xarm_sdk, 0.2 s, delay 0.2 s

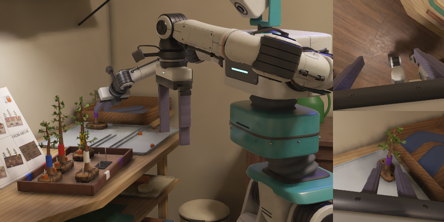R 363 -868 99, 21 -79 -57, -97 -25 0, 33. L 408 165 231, 0 0 -100, 0 -100 0, 128. Base. Camera 853 1406 559, -32 -93 -20, -94 33 -2
right.set_servo_cartesian([363.5, -868.3, 99.0, -179.7, -55.1, -75.6])
right.set_gripper_position(218)
left.set_servo_cartesian([407.8, 165.5, 231.5, 180.0, -0.1, 0.1])
left.set_gripper_position(850)
base.move(0.0, 0.0, 0.0)

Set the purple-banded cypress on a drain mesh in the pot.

right.set_servo_cartesian([370.5, -900.1, 77.6, -179.8, -55.1, -73.5])
left.set_servo_cartesian([407.8, 165.4, 231.5, 180.0, -0.1, 0.1])
